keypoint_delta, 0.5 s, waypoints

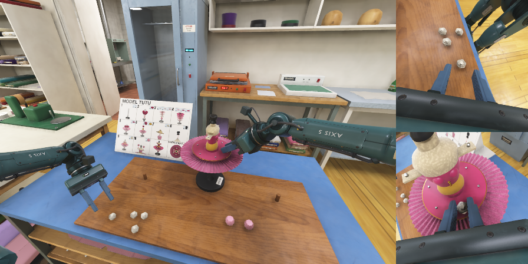R 105 328 471, -58 67 45, 61 0 79, 20. L -322 466 349, 59 67 -45, -60 0 -80, 41. Base. Camera 527, 0 49 87, 100 0 0

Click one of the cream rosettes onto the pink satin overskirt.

R502499499512499514487499483 L500499499 B500500500
